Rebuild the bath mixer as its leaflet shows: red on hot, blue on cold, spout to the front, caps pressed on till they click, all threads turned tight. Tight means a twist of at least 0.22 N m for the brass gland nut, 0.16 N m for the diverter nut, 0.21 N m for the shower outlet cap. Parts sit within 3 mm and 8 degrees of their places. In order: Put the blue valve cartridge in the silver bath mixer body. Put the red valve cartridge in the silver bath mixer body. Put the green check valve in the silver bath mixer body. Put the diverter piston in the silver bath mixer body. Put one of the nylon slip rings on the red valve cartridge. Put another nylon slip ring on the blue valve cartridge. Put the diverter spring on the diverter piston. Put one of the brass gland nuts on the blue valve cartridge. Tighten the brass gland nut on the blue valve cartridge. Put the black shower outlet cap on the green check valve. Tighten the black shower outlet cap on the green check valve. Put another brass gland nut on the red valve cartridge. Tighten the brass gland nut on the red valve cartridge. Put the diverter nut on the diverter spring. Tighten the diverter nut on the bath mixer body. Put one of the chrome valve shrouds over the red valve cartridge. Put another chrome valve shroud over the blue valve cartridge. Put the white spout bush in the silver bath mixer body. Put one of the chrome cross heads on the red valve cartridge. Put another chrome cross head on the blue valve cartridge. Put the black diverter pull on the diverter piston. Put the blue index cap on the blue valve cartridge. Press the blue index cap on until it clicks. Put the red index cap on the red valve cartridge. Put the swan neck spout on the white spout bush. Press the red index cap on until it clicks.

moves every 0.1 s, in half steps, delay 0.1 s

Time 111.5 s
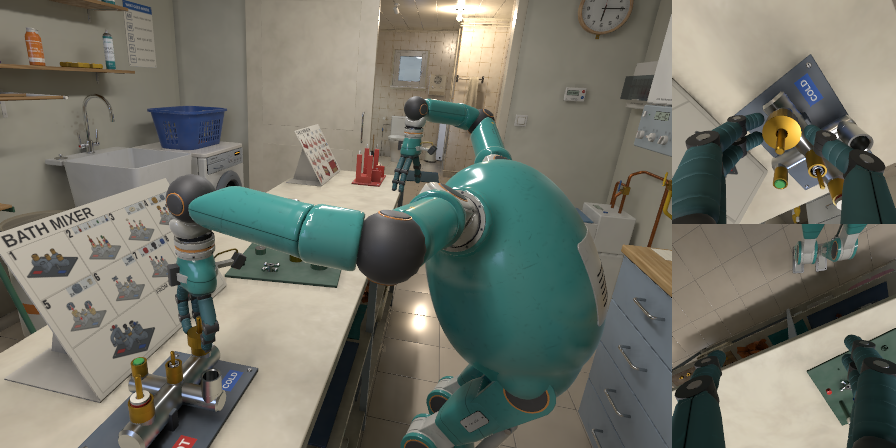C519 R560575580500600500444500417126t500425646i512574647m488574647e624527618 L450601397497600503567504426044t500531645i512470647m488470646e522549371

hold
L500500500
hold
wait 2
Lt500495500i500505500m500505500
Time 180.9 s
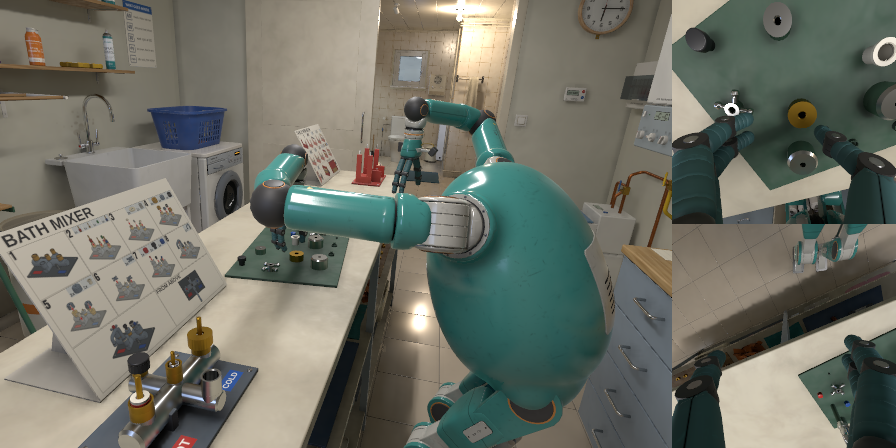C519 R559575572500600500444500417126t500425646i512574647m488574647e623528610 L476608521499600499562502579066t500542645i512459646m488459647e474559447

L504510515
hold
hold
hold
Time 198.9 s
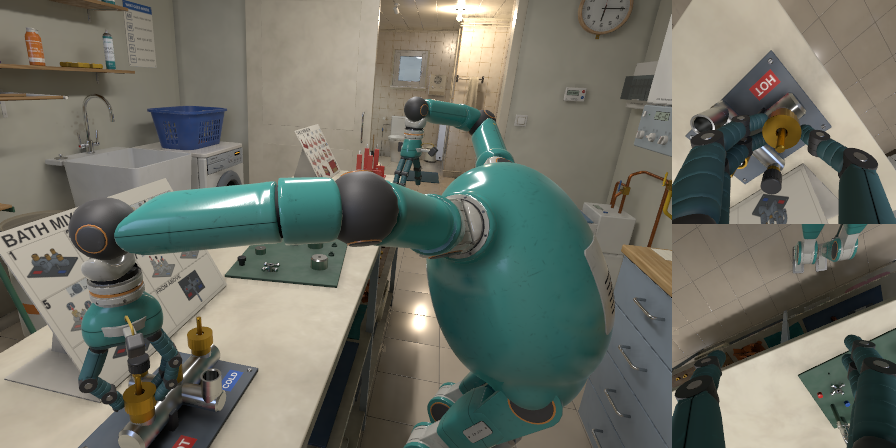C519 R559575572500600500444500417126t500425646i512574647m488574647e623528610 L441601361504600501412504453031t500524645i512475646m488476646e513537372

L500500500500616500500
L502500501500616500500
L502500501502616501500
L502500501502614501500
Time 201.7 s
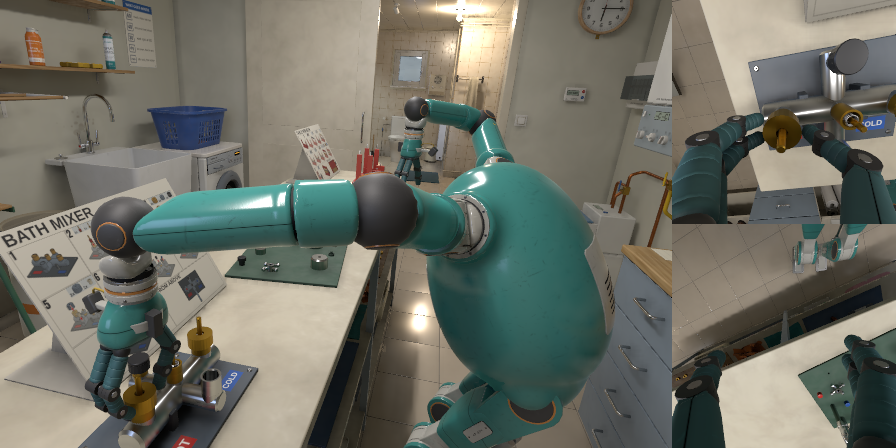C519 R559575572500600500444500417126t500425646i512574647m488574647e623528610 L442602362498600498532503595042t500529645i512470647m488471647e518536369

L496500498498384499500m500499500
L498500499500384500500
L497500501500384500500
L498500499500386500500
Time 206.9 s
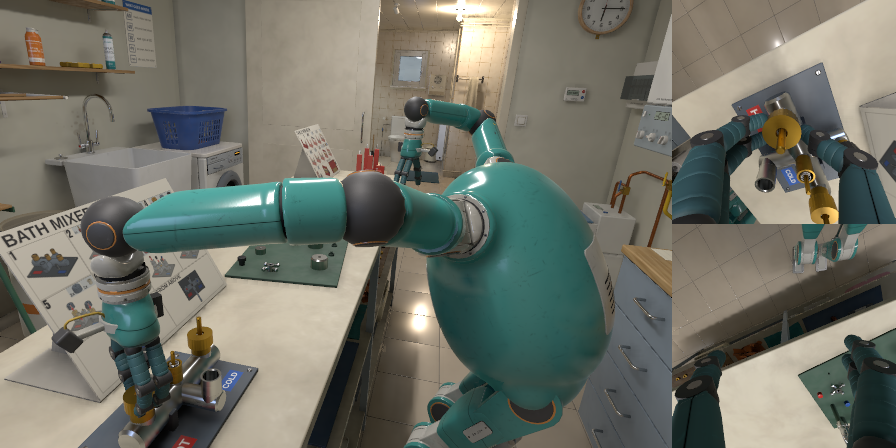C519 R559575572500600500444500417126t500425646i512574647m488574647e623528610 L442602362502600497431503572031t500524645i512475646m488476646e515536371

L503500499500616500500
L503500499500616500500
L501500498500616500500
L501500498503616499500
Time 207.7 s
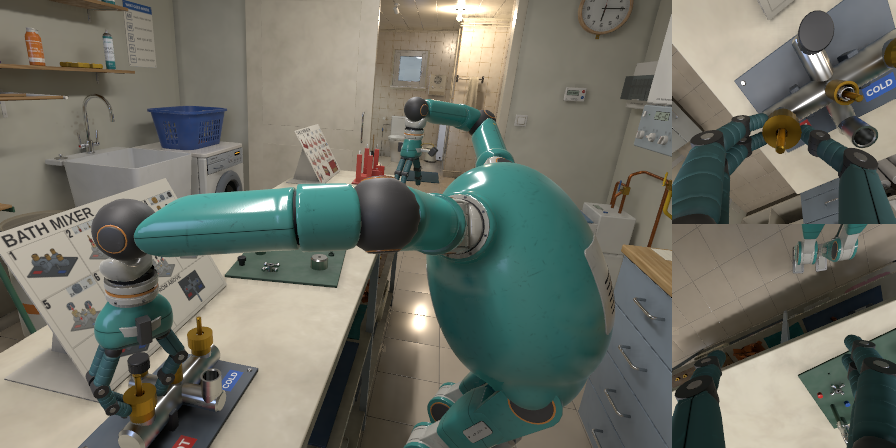C519 R559575572500600500444500417126t500425646i512574647m488574647e623528610 L442602362497600499581503559031t500524645i512475646m488476646e519537368

L499500497500558500500
L500500500500520500500
hold
hold
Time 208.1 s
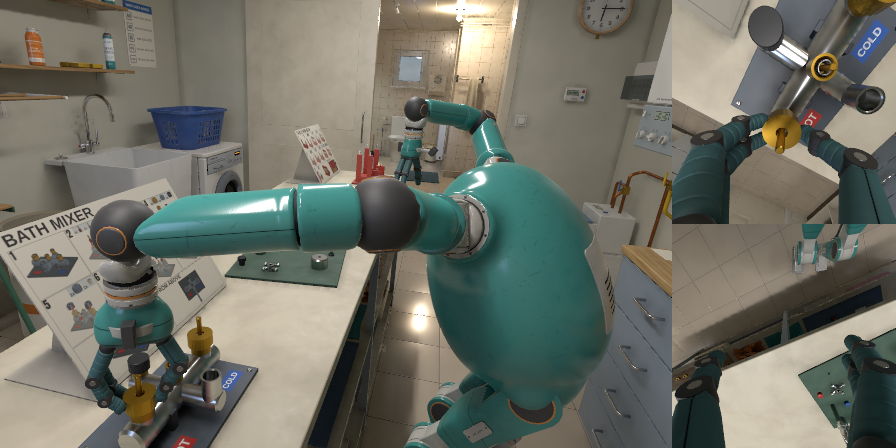C519 R559575572500600500444500417126t500425646i512574647m488574647e623528610 L442602361497600501596503527031t500524645i512475646m488476646e519537368

Lt500489497i500510498m500509498
L500500500500494500500t500499500i500501500m500501500
L500500500500466500500t500501500i500499500m500499500
L499502502500434500500t500502500i500497500m500497500
L499502502500408500500t500503500i500496500m500496500e497502501
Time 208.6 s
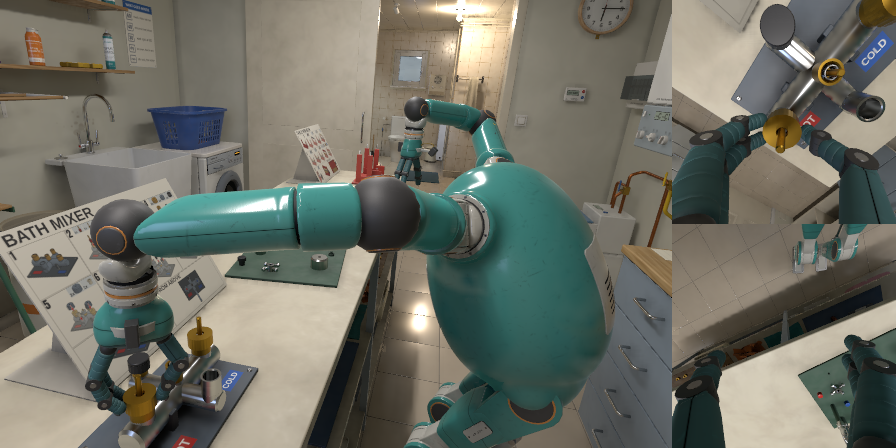C519 R559575572500600500444500417126t500425646i512574647m488574647e623528610 L442602361497600500590503543035t500526645i512473647m488474647e519537368

L498500504500394500500
L498500504500386500500t500503500
L497500501500384500500
L497500501500386500500t500502500
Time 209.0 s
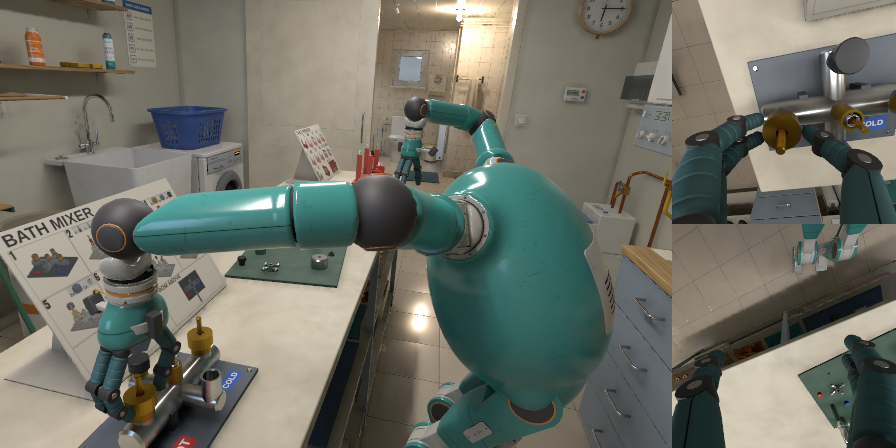C519 R559575572500600500444500417126t500425646i512574647m488574647e623528610 L442602362498600498533503594042t500529645i512470647m488471647e518537369

L497500501500386500500e490504502
L498500499498384499500
L496498500498384499500
L498500499498384499500
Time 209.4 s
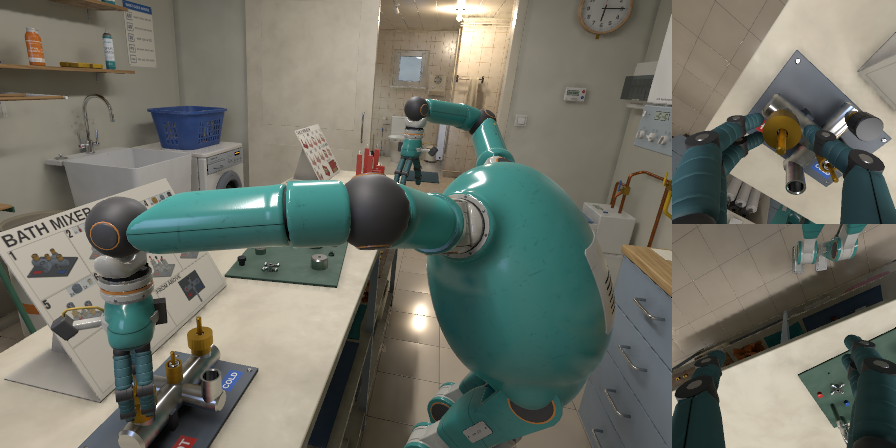C519 R559575572500600500444500417126t500425646i512574647m488574647e623528610 L442602362501600497450503587043t500531645i512470647m488471647e516537370

L498500499499384502500
L499500497500384500500
L497500496500386500500
L499500497500386500500e496508500
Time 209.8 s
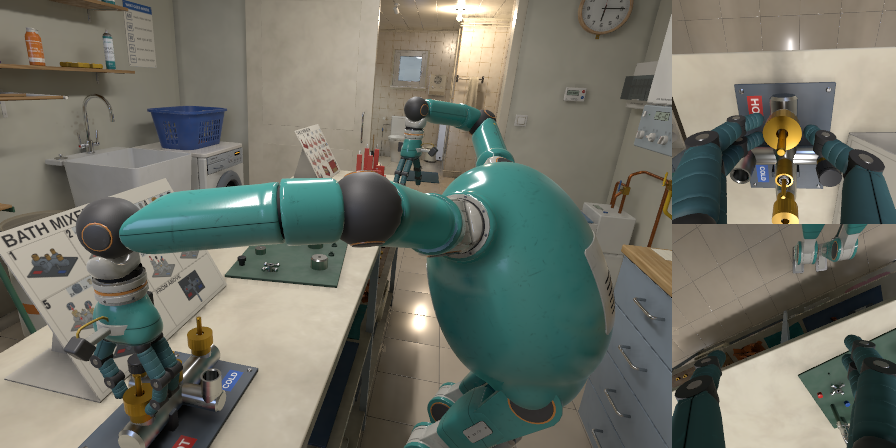C519 R559575572500600500444500417126t500425646i512574647m488574647e623528610 L441602362503600499402504519043t500531645i512470647m488471647e514536371

L499500497500384500500
L501500498500384500500
L502500496498386499500
L501500498498386499500
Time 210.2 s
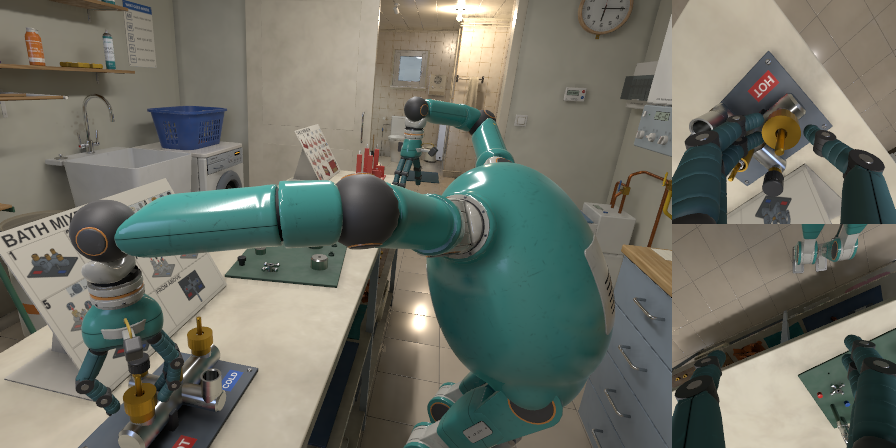C519 R559575572500600500444500417126t500425646i512574647m488574647e623528610 L441602361504600502421504439043t500531645i512470647m488471647e513537371

L501500498498384499500
L503500499500384500500
L503498499500384500500e512498495
L503498499500384500500
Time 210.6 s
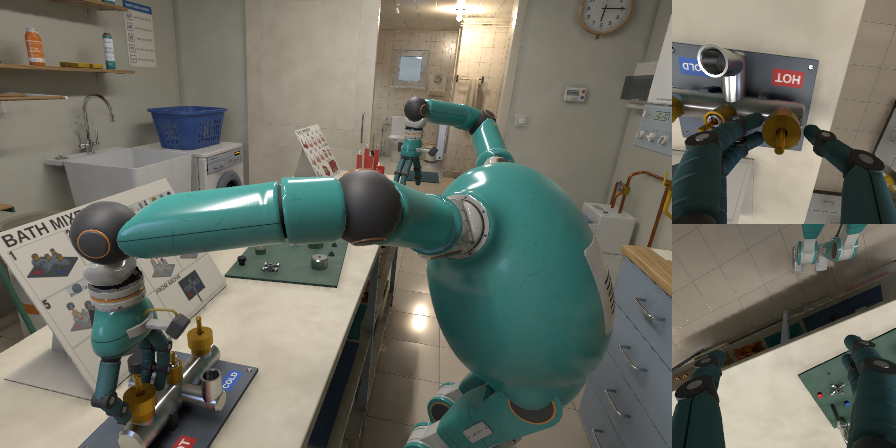C519 R559575572500600500444500417126t500425646i512574647m488574647e623528610 L442602361502600504495504400043t500531645i512470647m488471647e514536372

L502500501500386500500
L504502500500386500500
L504500502500386500500
L502498501500390500500e510494498
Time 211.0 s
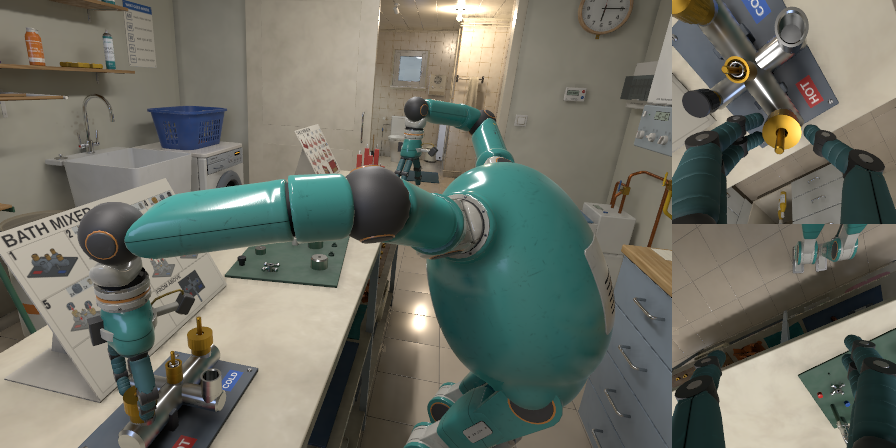C519 R559575572500600500444500417126t500425646i512574647m488574647e623528610 L442602361499600504572503431043t500531645i512470647m488471647e516535371

L501500503500404500500
L499500502500442500500
L500500500500480500500
L500500500500496500500
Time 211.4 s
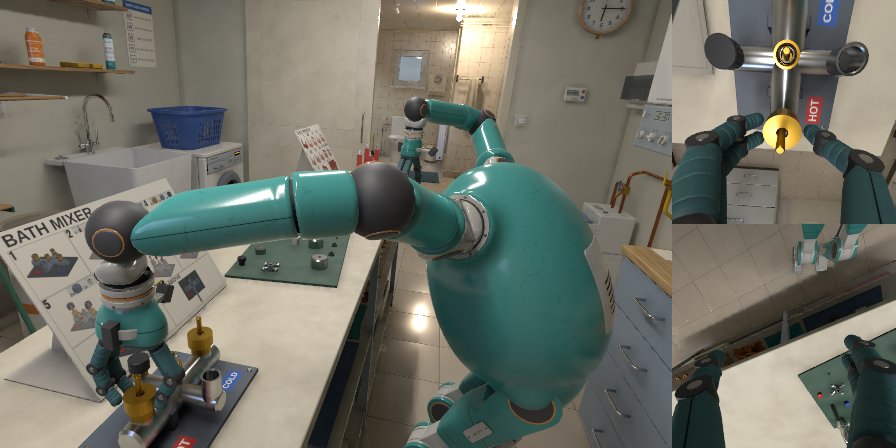C519 R559575572500600500444500417126t500425646i512574647m488574647e623528610 L442602361497600503598503479043t500531645i512470647m488471647e517533371

hold
hold
Lt500496500i500504500m500504500
L500500500500502500500t500495500i500505500m500505500
Lt500495500i500505500m500505500
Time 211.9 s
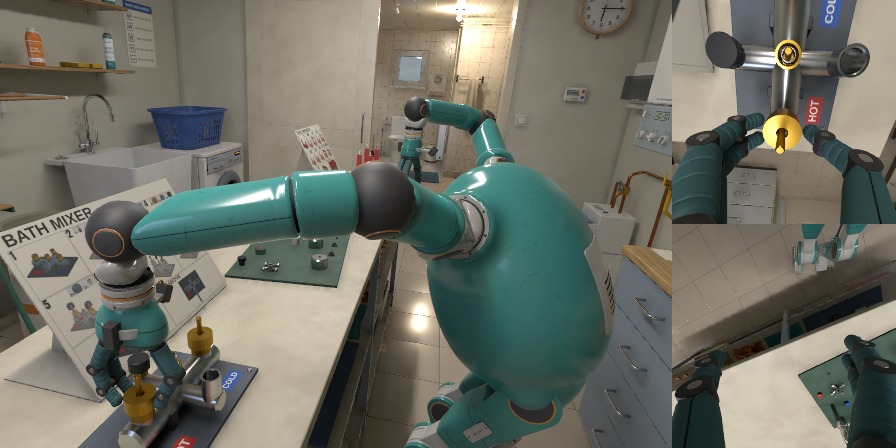C519 R559575572500600500444500417126t500425646i512574647m488574647e623528610 L442602361497600503598503480040t500529645i512472647m488472647e517533371

L500500500500502500500t500495500i500505500m500505500
L500500500500502500500t500496499i500503499m500503499
L500500500500508500500t500488496i500509497m500509497
L500500500500532500500t500480492i500516495m500516495
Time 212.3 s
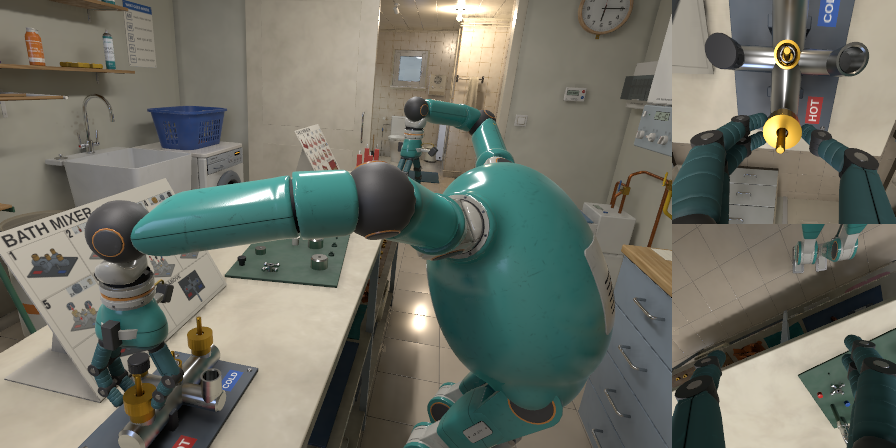C519 R559575572500600500444500417126t500425646i512574647m488574647e623528610 L442602361497600503597503478035t500526646i512474647m488474647e517533371

L499500497500562500500t500478491i500517494m500517494
L499500497500590500500t500478492i500518495m500518495
L498500499500606500500
L498500499500614500500e489512499
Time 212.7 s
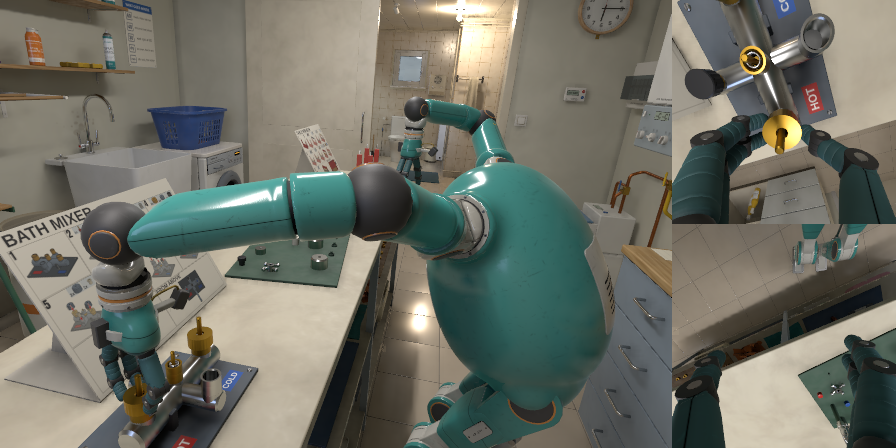C519 R559575572500600500444500417126t500425646i512574647m488574647e623528610 L442602361499600504574503433032t500524645i512475646m488475646e517534371

L498500499500616500500
L498500499500616500500
L498500499500616500500
L497500501500616500500
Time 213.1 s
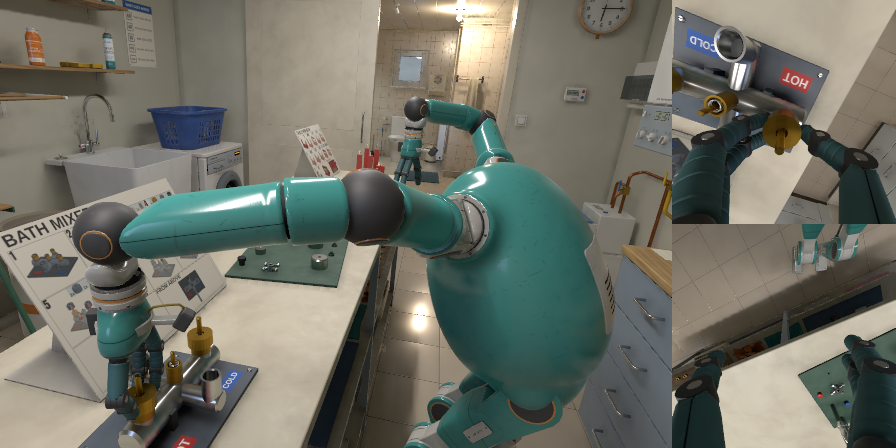C519 R559575572500600500444500417126t500425646i512574647m488574647e623528610 L442602361502600504498504400032t500524645i512475647m488475647e515536371

L497500501500614500500
L497500501500614500500
L499500502500616500500e499508497
L499500502500616500500
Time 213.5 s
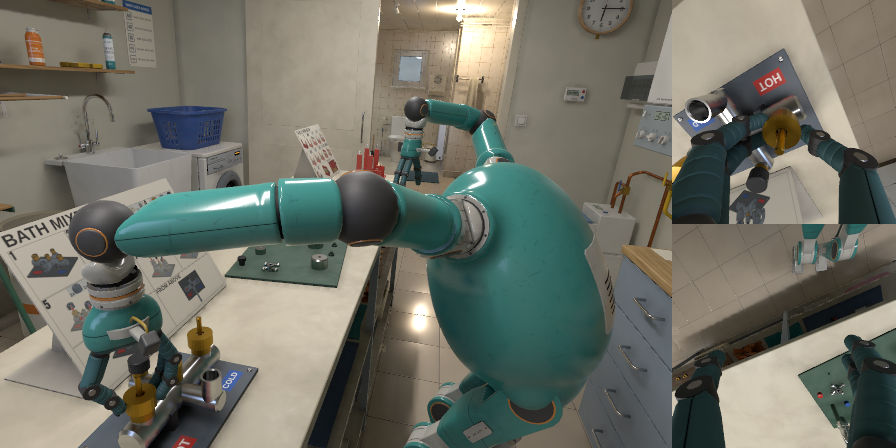C519 R559575572500600500444500417126t500425646i512574647m488574647e623528610 L441602361504600502423504436032t500524645i512475647m488475647e513537372

L499500502500616500500
L501500503500616500500
L502500501502614501500
L502500501502614501500
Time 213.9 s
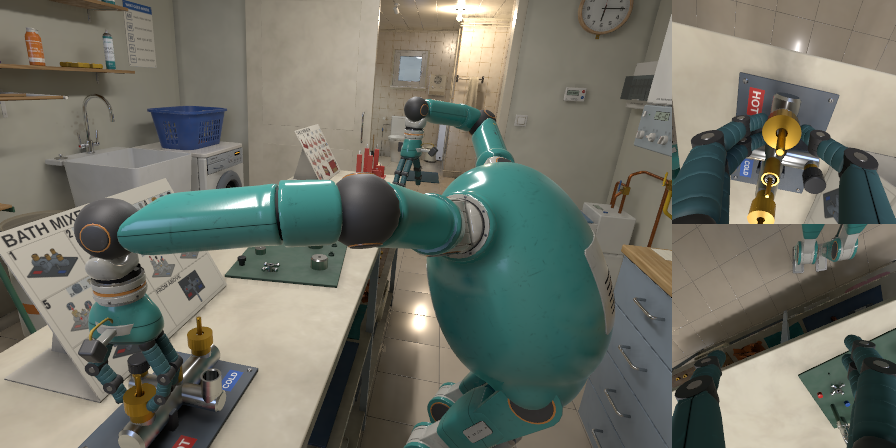C519 R559575572500600500444500417126t500425646i512574647m488574647e623528610 L441602362504600498401504516032t500524645i512475647m488475647e513537371

L502500501500616500500
L502500501500616500500e511504492
L502500501502616501500
L503500499502616501500
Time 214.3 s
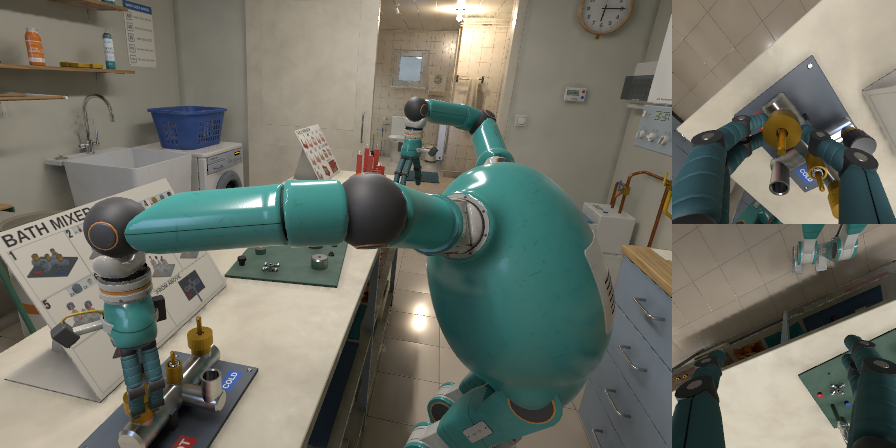C519 R559575572500600500444500417126t500425646i512574647m488574647e623528610 L442602362501600497448503585032t500524645i512475647m488475647e515537370

L503500499500614500500
L503502499500614500500
L501502498500616500500
L501500498501616498500e507508495
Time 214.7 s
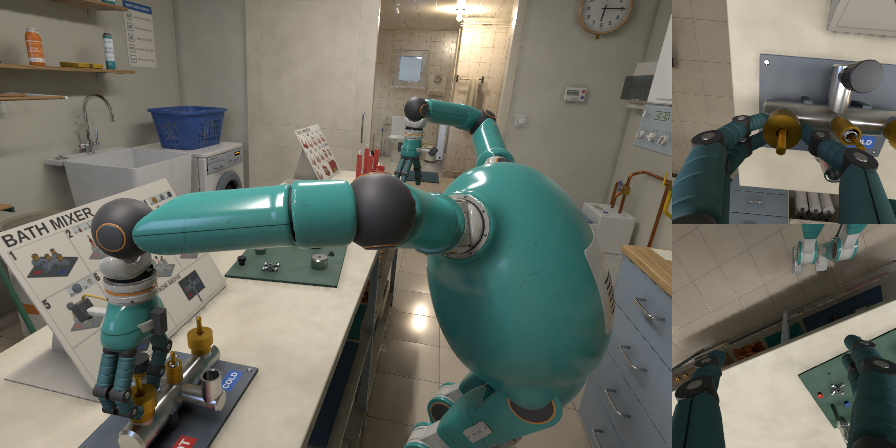C519 R559575572500600500444500417126t500425646i512574647m488574647e623528610 L442602362498600497530503595032t500524645i512476647m488476647e518536369

L501502498501614498500
L501502498503608499500
L501502498502596501500
L501502498500560500500
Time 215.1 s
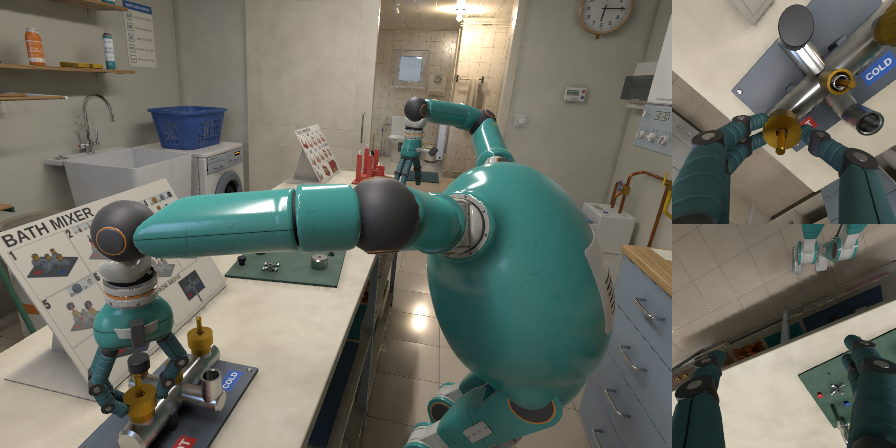C519 R559575572500600500444500417126t500425646i512574647m488574647e623528610 L442602361497600500590503544032t500524645i512475647m488476647e519537368

hold
hold
hold
Lt500489497i500509498m500509498
L500500500500494500500t500501500i500501500m500501500
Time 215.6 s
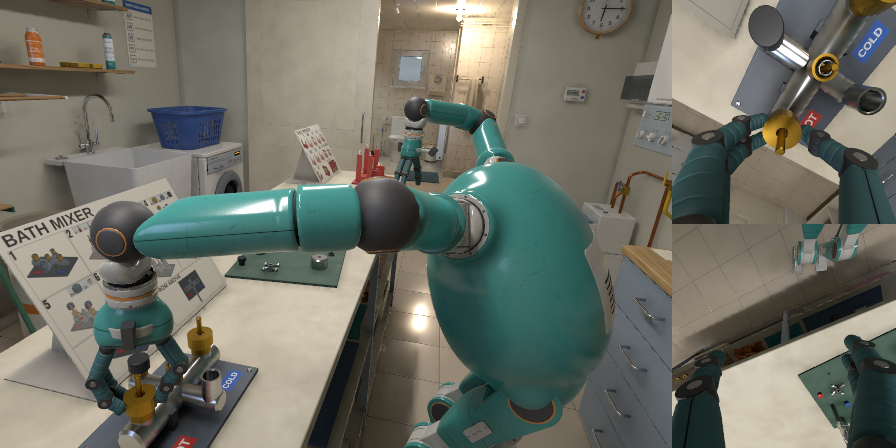C519 R559575572500600500444500417126t500425646i512574647m488574647e623528610 L442602361497600501596503527032t500524645i512475647m488476647e519537368

L500500500500466500500t500501500i500499500m500499500
L499502502500434500500t500502500i500497500m500497500
L499502502500408500500t500503500i500496500m500496500e497502501
L499500502500394500500t500504500i500496500
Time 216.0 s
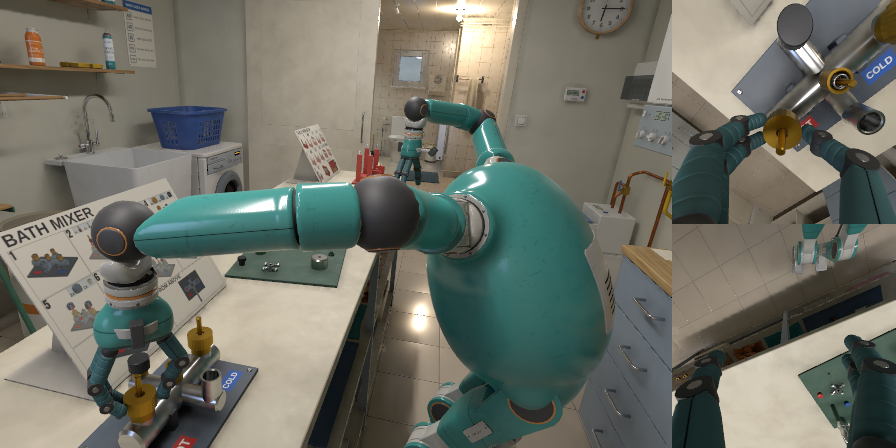C519 R559575572500600500444500417126t500425646i512574647m488574647e623528610 L442602362497600499582503558037t500527645i512473647m488473647e519537368

L499498502500388500500
L497498501500384500500i500499500
L497500501500384500500
L497500501500384500500e489504504
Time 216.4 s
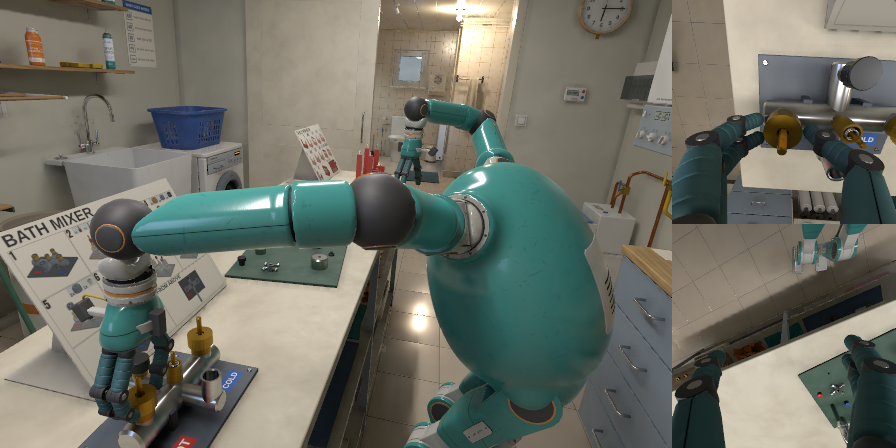C519 R559575572500600500444500417126t500425646i512574647m488574647e623528610 L442602362498600498512503599043t500530645i512470647m488471647e518536369

L497500501498384499500
L495500502498384499500
L498500499500384500500
L498500499499386502500t500501500
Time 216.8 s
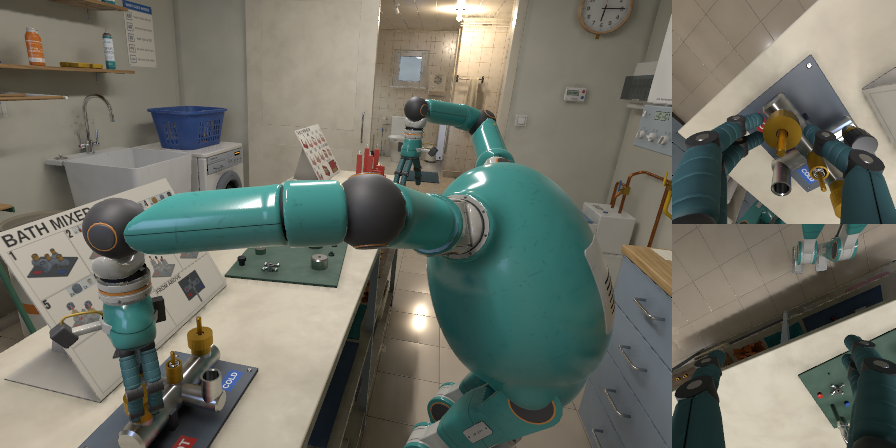C519 R559575572500600500444500417126t500425646i512574647m488574647e623528610 L441602362502600497433503574043t500531645i512470647m488471647e515537370

L497500496500384500500
L497500496500384500500
L499500497498384499500e496506500
L501500498498386499500
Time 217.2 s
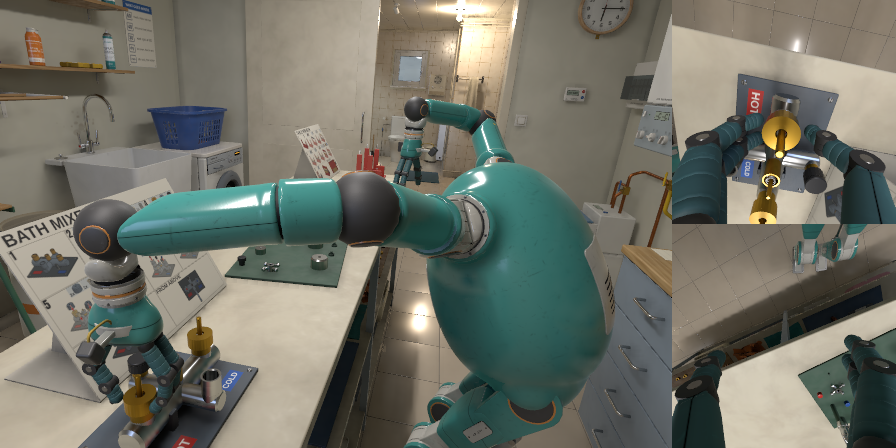C519 R559575572500600500444500417126t500425646i512574647m488574647e623528610 L441602361503600499400503497044t500531645i512470647m488471647e513537372

L501500498500386500500
L502500496500384500500
L501500498500384500500
L501500498498386499500
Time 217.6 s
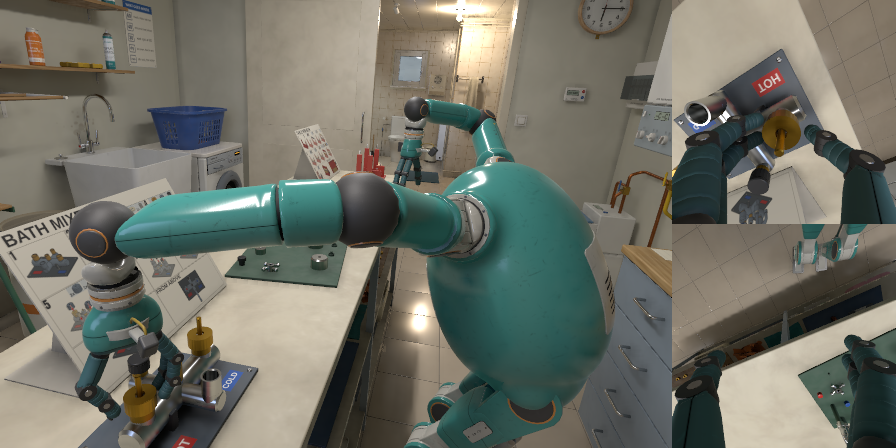C519 R559575572500600500444500417126t500425646i512574647m488574647e623528610 L441602361503600502437504423044t500531645i512470647m488471647e513537371

L503500499498384499500
L503500499500384500500e512500495
L503500499500384500500
L502498501500386500500
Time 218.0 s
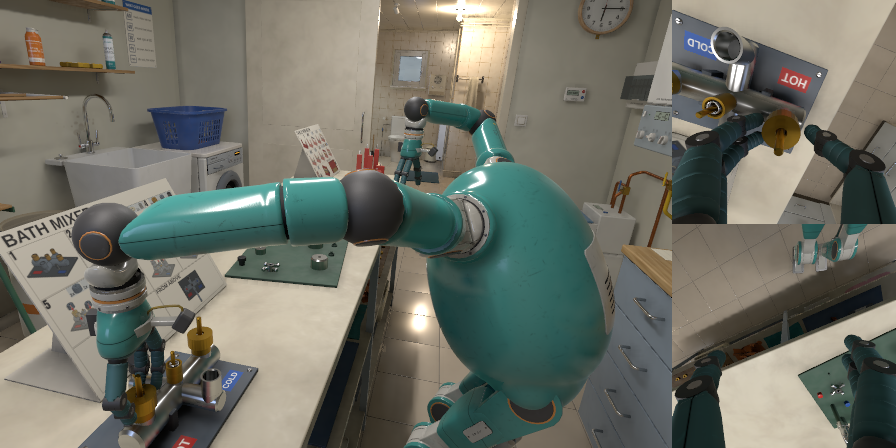C519 R559575572500600500444500417126t500425646i512574647m488574647e623528610 L442602361501600504517504402044t500531645i512470647m488471647e514536371

L504498502500386500500
L504500502499386502500
L502500501500392500500
L501500503500404500500e505498498
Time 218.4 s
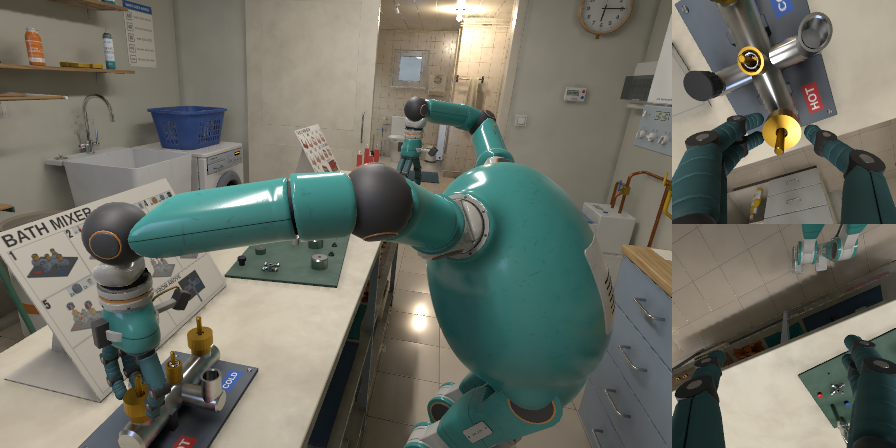C519 R559575572500600500444500417126t500425646i512574647m488574647e623528610 L442602361498600503585503447044t500531645i512470647m488471647e517534371

L500500500500442500500
L500500500500478500500
hold
hold
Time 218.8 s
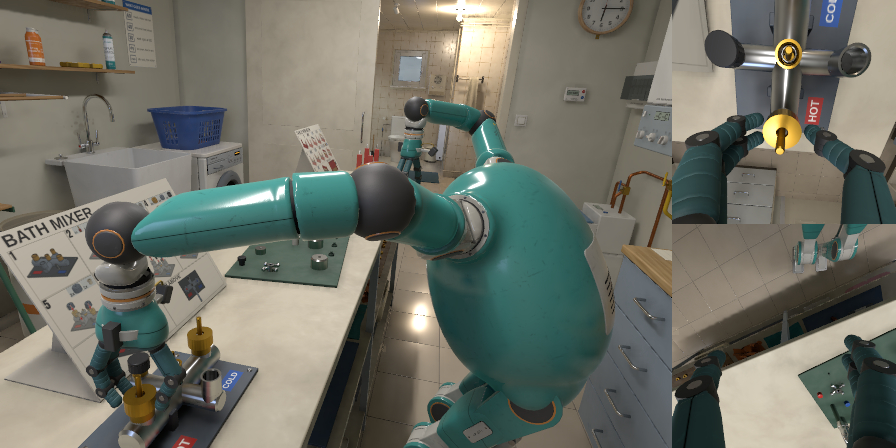C519 R559575572500600500444500417126t500425646i512574647m488574647e623528610 L442602361497600502598503481044t500531645i512470647m488471647e518534370

L500500500500502500500t500496500i500505500m500505500
Lt500495500i500506500m500506500
L500500500500502500500t500495500i500506500m500506500
L500500500500502500500t500495500i500506500m500501500
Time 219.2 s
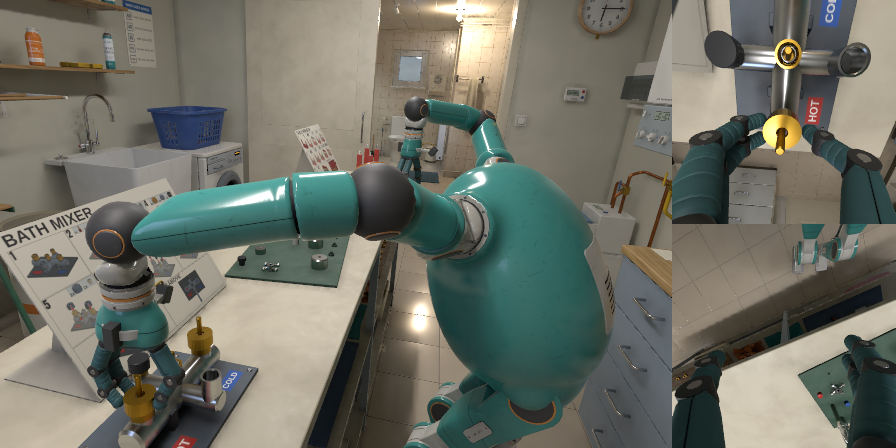C519 R559575572500600500444500417126t500425646i512574647m488574647e623528610 L442602361497600502598503480037t500528645i512474647m488474647e518534370

L500500500500502500500t500499500i500502499m500502499
L500500500500508500500t500492498i500508498m500508498
L500500500500534500500t500484494i500514495m500515495
L501500498500564500500m500514496
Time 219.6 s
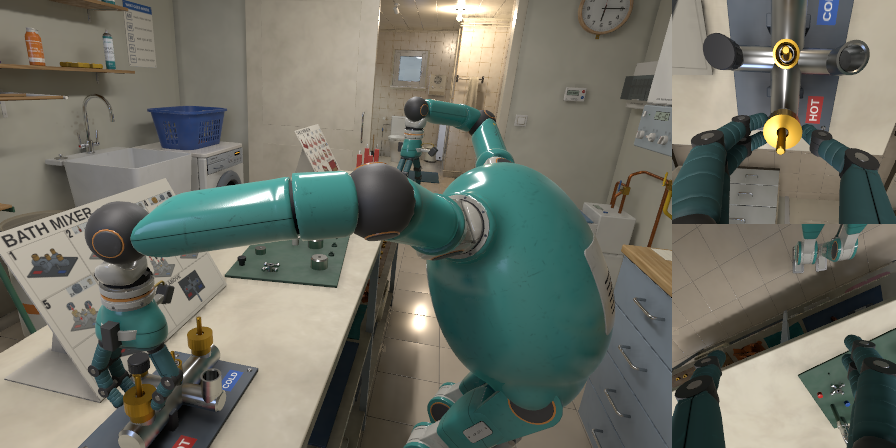C519 R559575572500600500444500417126t500425646i512574647m488574647e623528610 L442602361497600502597503474034t500526645i512475647m488475647e517534371

L499500497500592500500t500484495
L499500497500610500500i500514496
L498500499500618500500t500483495m500514496
L498500499500618500500t500481493i500516495m500516495
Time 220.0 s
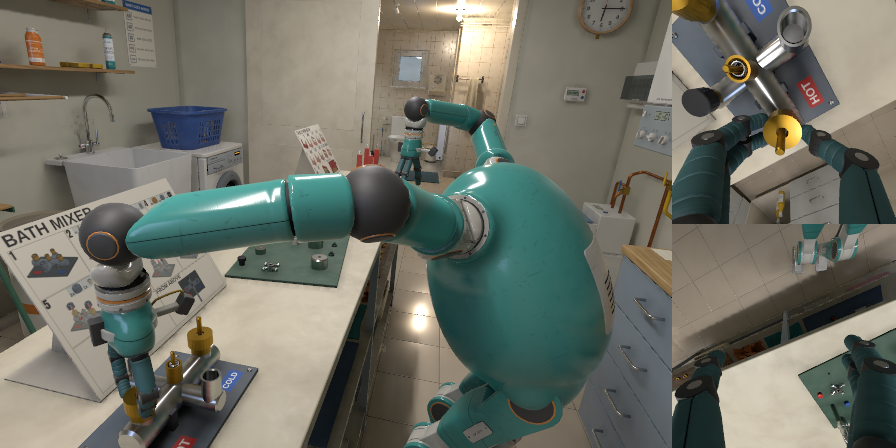C519 R559575572500600500444500417126t500425646i512574647m488574647e623528610 L442602361499600504557504418032t500525645i512475647m488476646e516535371

L498500499500618500500t500479492i500518494m500518494e489512499
L498500499500620500500t500478492i500519494m500519494
L498500499500620500500
L498500499500620500500
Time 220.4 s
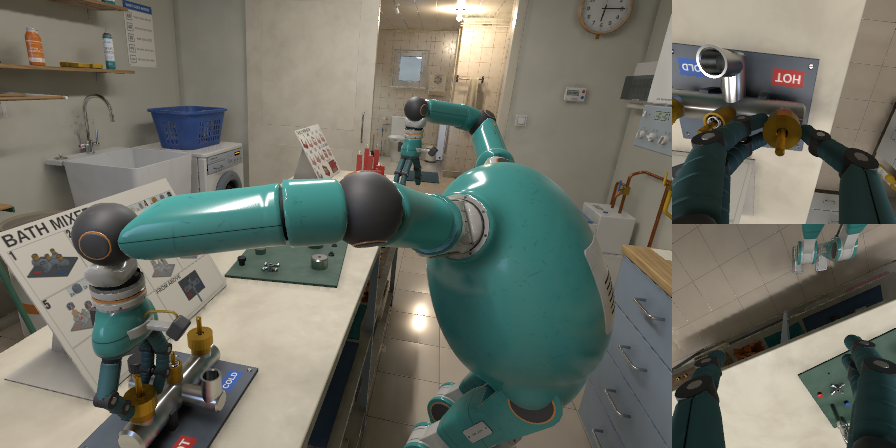C519 R559575572500600500444500417126t500425646i512574647m488574647e623528610 L441602361502600503472504404032t500524645i512475647m488476646e514536371

L497500501500620500500
L499500502500618500500
L499500502500618500500
L499500502500620500500e504506495
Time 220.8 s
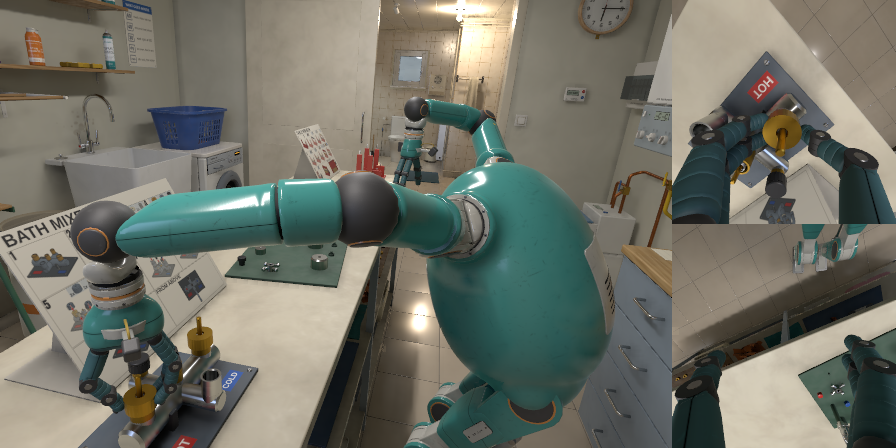C519 R559575572500600500444500417126t500425646i512574647m488574647e623528610 L441602361504600501408504460032t500524645i512475647m488476646e513537372

L500500500500620500500
L500500500502618501500
L500500500500612500500
L500500500500598500500
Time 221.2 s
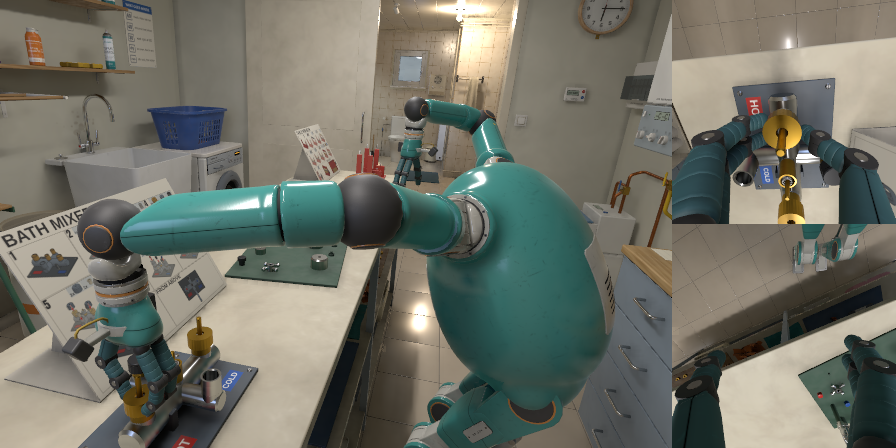C519 R559575572500600500444500417126t500425646i512574647m488574647e623528610 L441602362503600498411503545032t500524645i512475647m488476646e514537371

L499500497500562500500
Lm500516495
hold
hold
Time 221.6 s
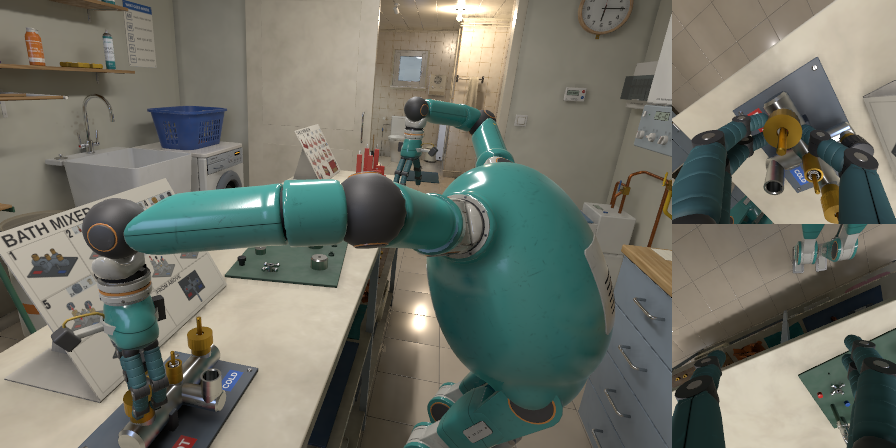C519 R559575572500600500444500417126t500425646i512574647m488574647e623528610 L442602362502600497432504573031t500524645i512475647m488477646e515537371

Lt500489497i500510498m500508498
Lt500499500i500501500m500501500
L498500499499504502500t500501500i500499500m500499500
Lt500502500i500497500m500498500
Lt500503500i500496500m500497500
L499498502t500508500i500492500m500492500
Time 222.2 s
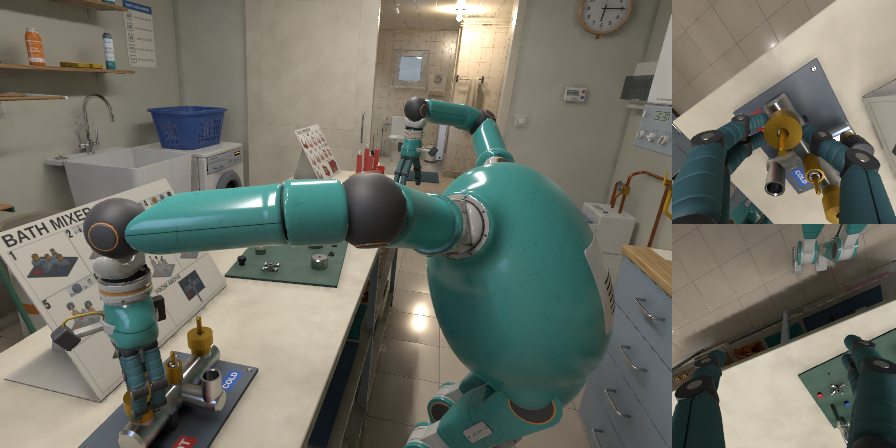C519 R559575572500600500444500417126t500425646i512574647m488574647e623528610 L442602362501600497433503574036t500527645i512474647m488475647e515537370

L499486502t500511500i500491500m500487500
L500468500503498499500t500508500m500490500
L500448500m500495500
L499436506500500500500
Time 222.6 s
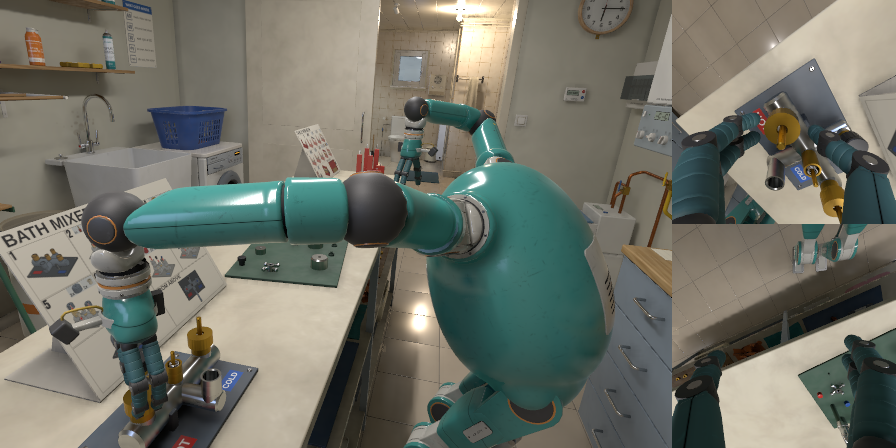C519 R559575572500600500444500417126t500425646i512574647m488574647e623528610 L441599362501600497433503574055t500537646i512465647m488464647e515536370

L500446527498506499500
L499464553500510500500
L493486586500516500500e493506501
L490502611500522500500
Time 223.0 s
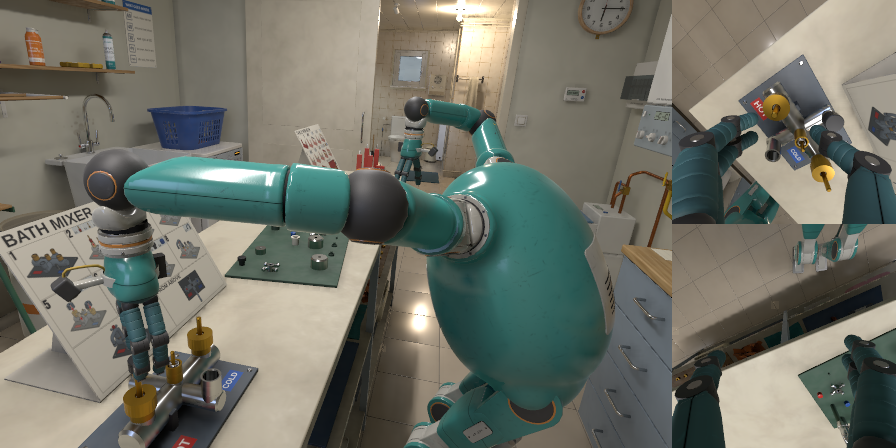C519 R559575572500600500444500417126t500425646i512574647m488574647e623528610 L441588368501600497436503577057t500537645i512464647m488463647e515535371

L486510624501526498500
L487514627501528498500
L486516629501528498500
L487516627500528500500
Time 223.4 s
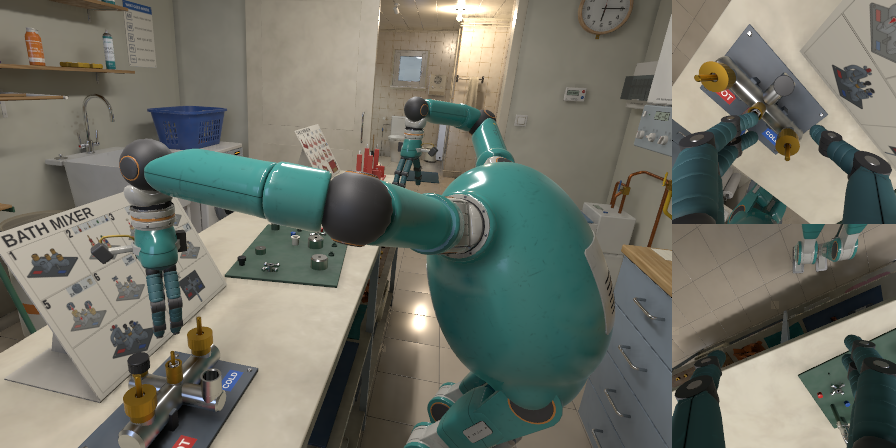C519 R559575572500600500444500417126t500425646i512574647m488574647e623528610 L439589393501600497451503587057t500537645i512464647m488463647e510537373

L487516627502528501500
L487514627503526499500
L486514629501528498500
L488516628500528500500
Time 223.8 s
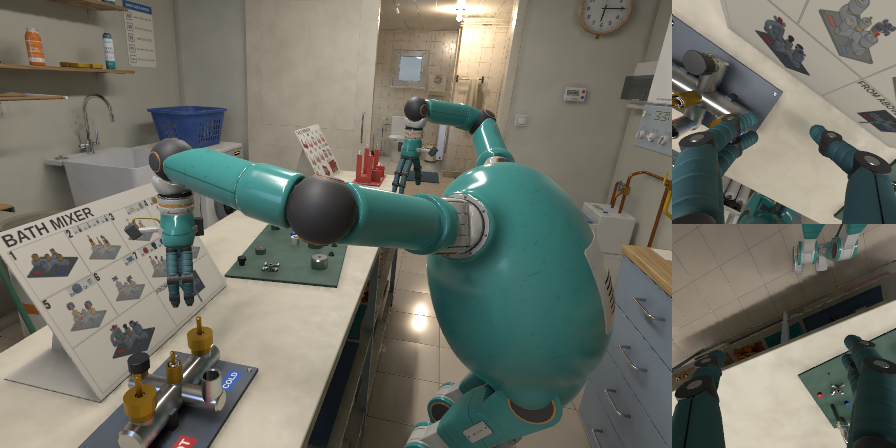C519 R559575572500600500444500417126t500425646i512574647m488574647e623528610 L436592421501600497470503595057t500537645i512464647m488463647e499541382

L493516628502528501500e446514565
L500514627502528501500
L506514628502528501500
L512518629501526498500
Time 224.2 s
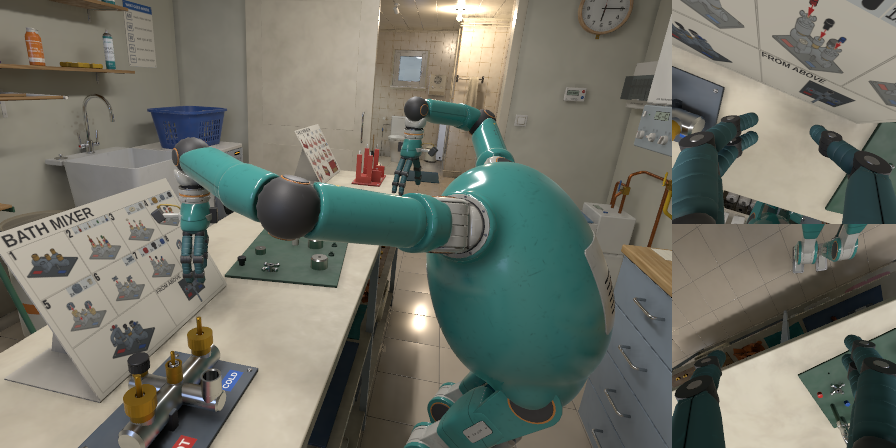C519 R559575572500600500444500417126t500425646i512574647m488574647e623528610 L435595448500600497491503600057t500537645i512464647m488463647e486544396

L518516627501526498500
L522514627502528501500e468508582
L525516626502528501500
L526516624502528501500
